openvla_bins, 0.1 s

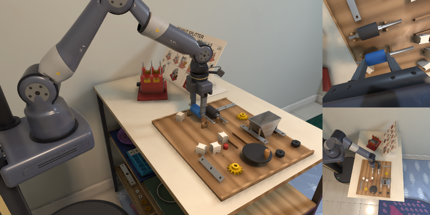R 147 -4 971, 4 86 51, 46 44 -77, 55. Base. Camera 1423, -3 -86 -51

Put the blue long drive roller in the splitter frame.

128 126 127 128 128 128 106 128 128 128
